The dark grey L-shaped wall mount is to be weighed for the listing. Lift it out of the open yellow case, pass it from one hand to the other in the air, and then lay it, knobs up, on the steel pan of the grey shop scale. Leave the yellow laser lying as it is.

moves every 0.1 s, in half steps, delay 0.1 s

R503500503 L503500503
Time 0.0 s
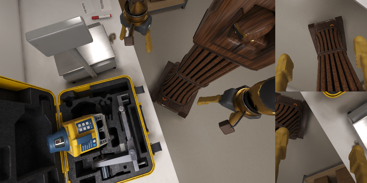C575 R501612327501600500412501547100e556503342 L569613264501600500412501547100e631514285

R501500504 L501500504
R501508504e486530474 L501508504e486538478
R501520503e486542474 L502520505e486550478
R501534503e488556475 L503534503e486562478
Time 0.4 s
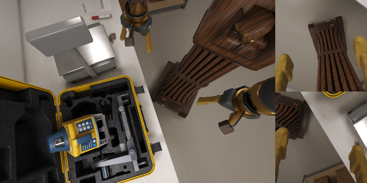C575 R501613327501600500412500547100e556504342 L569614264500600500412500547100e631515285

R501544503e486564474 L503544503e487572476
R501556504e482570473 L501556503e483580475
R501562504e478572471 L501562504e481584475
R501558504e480572472 L501558503e483580477
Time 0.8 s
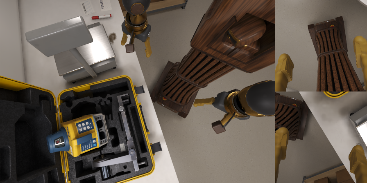C575 R501622327501600500412500547100e556511342 L569623264500600500412500547100e631522285

R501552503e484570473 L501552503e486578478
R501548503e488570475 L503548503e486576478
R501550503e488570475 L502548505e489576477
R501548504e489570475 L501546504e488576479
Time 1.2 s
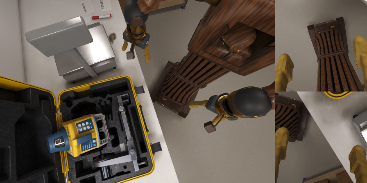C575 R501631326501600500412501547100e555520341 L569633264501600500412500547100e631532285

R501548504e489570475 L501548504e488578479
R501548504e489570475 L501550503e488578479
R501550503e488570475 L503552503e486578478
R501552503e486570474 L501550503e486576478
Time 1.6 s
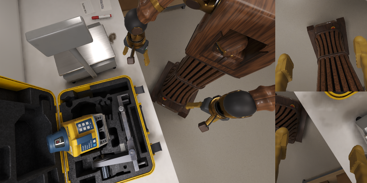C575 R501641327501600500412501547100e555530341 L569642264501600500412500547100e631541285

R501550503e486568474 L501550503e486576478
R501548504e488568475 L501548503e488574479
R501546504e489568475 L503546503e488574479
R501548504e489568477 L503546503e490574480
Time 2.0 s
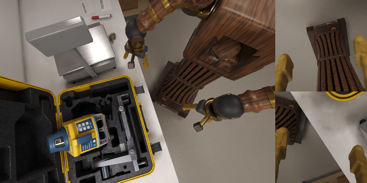C575 R501649327501600500412501547100e555539341 L569650264501600500412500547100e630550285

R501550503e489568477 L501548504e488576479
R501550503e487568476 L501550504e488576479
R501548503e489568475 L501548503e488576479
R501542503e493566477 L501542503e490572480
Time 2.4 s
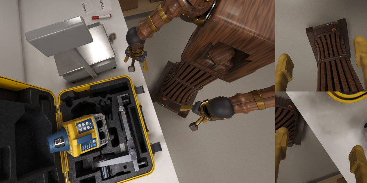C575 R501659327501600500412500547100e555548341 L569660264501600500412500547100e631560285

R501532503e497560478 L501532503e493566483
R501518503e495546479 L501518503e491550482
Re491530478 Le489536482
hold
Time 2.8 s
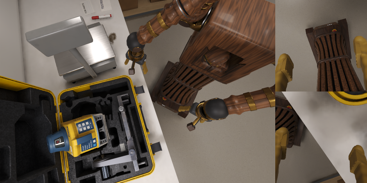C575 R501664327501600500412501547100e556556341 L569666264501600500412500547100e631567285

hold
E513500
hold
hold
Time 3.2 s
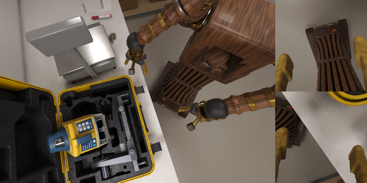C575 R501664327501600500412500547100e556556341 L569666264500600500412500547100e631567285

hold
hold
hold
L489496500500496506500
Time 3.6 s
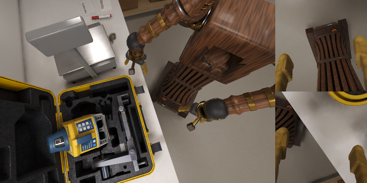C575 R501664327501600500412500547100e556556341 L569666264501600500412500547100e631567285

L476492495499492513492
L456486487500484522500
L441480481500478528486
L431478479500476532500
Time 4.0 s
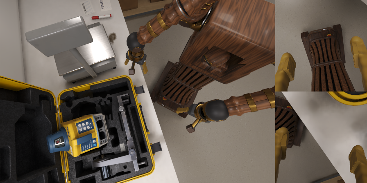C575 R501664327501600500412500547100e556556341 L564664262492600500409493541089e631568285

L427476478499476534494
L425476477501476535500
L426476475501474537494
L426476475501474537500
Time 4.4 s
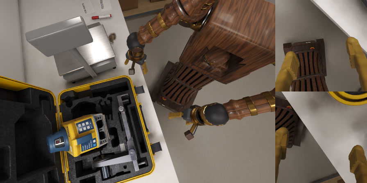C575 R501664327501600500412500547100e556556341 L551660257472596498407474527076e630569283

L427476478499474536495
L427474478499476534500
L428474476499476534494
L428474476501474537500
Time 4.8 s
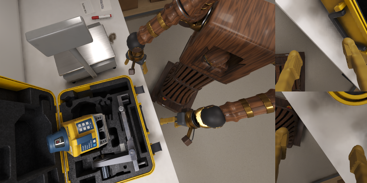C575 R501664327501600500412500547100e556556341 L537656252454588492412455513065e628571283

L428474476501474537494
L427472478501474537500
L433474480499476534500
L454482486499484523500e475548475
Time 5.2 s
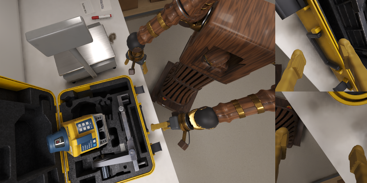C575 R501664327500600500412500547100e556556341 L524652247438577484422437499056e624574284

Le489546461
Le501542453
Le504542452
L502498505e507546449
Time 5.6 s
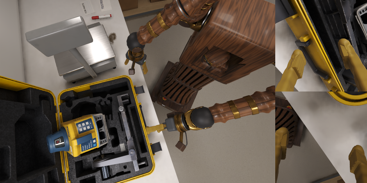C575 R501664327501600500412500547100e556556341 L520651246433572480427431495056e622576283

L502498507e508548447
Le509552444
Le510556442
L497496503499498504494e505558448
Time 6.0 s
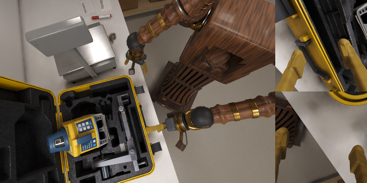C575 R501664327501600500412500547100e556556341 L520651246433572480427431496056e625579278

L474486496499490514500e486554471
L458482492500484522500e468550489
L463484496e473550487
L484492502500494511500e489554468
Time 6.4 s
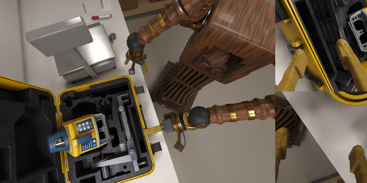C575 R501664327501600500412500547100e556556341 L514649244429567476433426491050e624582275

Le503558454
L501498503499498504495e504564452
L482492497500492511500e486560471
L464486492501486520494e470556490
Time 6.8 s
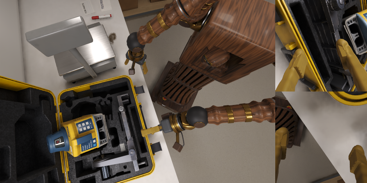C575 R501664327501600500412500547100e556556341 L513648243428564475436424490046e625585272

L462484493500486522500e463548501
L472488500500488517500e468544500
L488492502e478538496
hold
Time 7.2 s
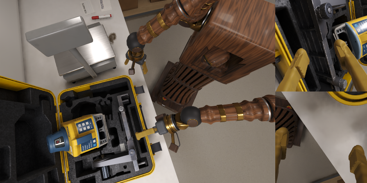C575 R501664327500600500412500547100e556556341 L506646241424557469445418484044e621589273

hold
hold
hold
hold
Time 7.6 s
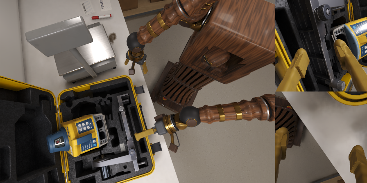C575 R501664327501600500412500547100e556556341 L505646240423556468446417484044e620589274

hold
L508500512
hold
L508500512
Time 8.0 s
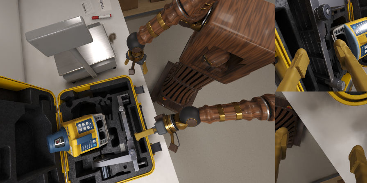C575 R501664327501600500412500547100e556556341 L506646240423556468446417484044e620589274

hold
hold
L494506504497500501500
L480514496
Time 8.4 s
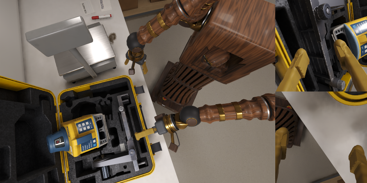C575 R501664327501600500412500547100e556556341 L505646241423556468446417484044e620588274

L461526489499500504500
L453530483498500506500
L455532484
L463528490
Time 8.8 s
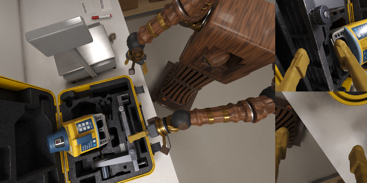C575 R501664327500600500412500547100e556556341 L497650237422554468447416485044e614598274

L478522496
L491516501
hold
L509502510
